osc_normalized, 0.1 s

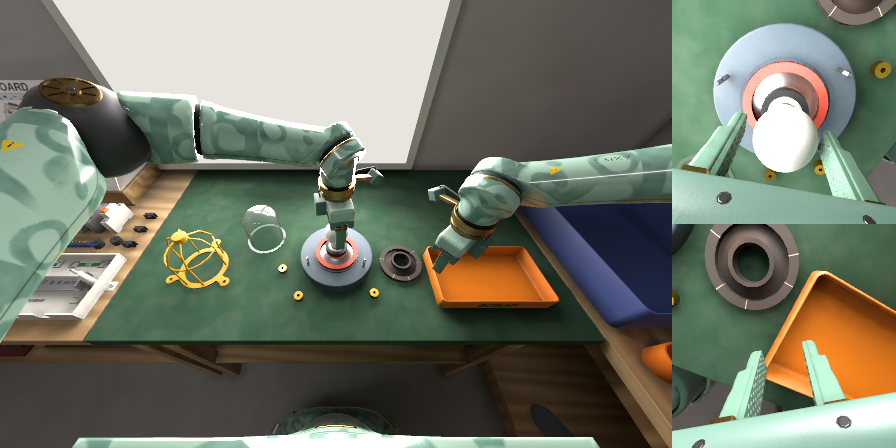R 425 -239 101, 1 -1 -100, 65 -76 2, 35. L 496 -2 118, 0 1 -100, -98 -19 0, 68. Base. Head 0 49. Camera 163 0 525, 66 0 -75, 0 -100 0

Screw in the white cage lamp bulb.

[0.000, 0.000, 0.000, 0.000, 0.000, 0.000, 0.36, 0.000, 0.000, 0.002, 0.000, 0.002, 0.324, -0.24, 0.000, 0.000, 0.000, 0.000, 0.000]
